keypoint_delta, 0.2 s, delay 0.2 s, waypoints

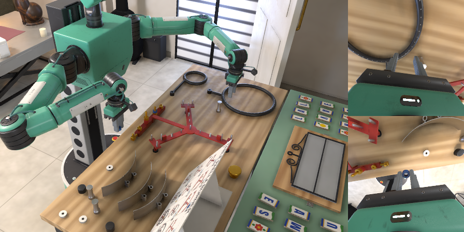R -203 855 1001, -1 100 -1, -47 -2 -88, 21. L 326 915 1362, 0 100 0, -48 0 -88, 44. Base. Camera 1006, 2 62 78, 100 -3 0

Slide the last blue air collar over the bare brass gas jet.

R548498586490500485510501522 L500500499499500502499500501 B500500500
